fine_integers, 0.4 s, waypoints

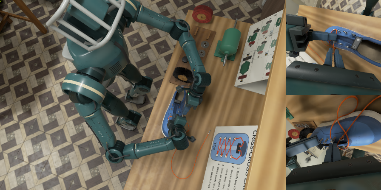R 434 -142 110, -28 64 -72, -16 -77 -62, 2. L 477 -106 128, -16 -57 -80, -16 82 -55, 8. Base. Camera 471 -415 1252, -19 28 -94, 94 32 -10
43426,-14180,10960,-24133,714,4242,221,47651,-10617,12833,1524,-27994,8780,798,0,0,0

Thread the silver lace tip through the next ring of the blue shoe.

42493,-14177,12311,-23665,2102,6941,41,47866,-9067,14951,1890,-27931,8743,899,5,-1,0
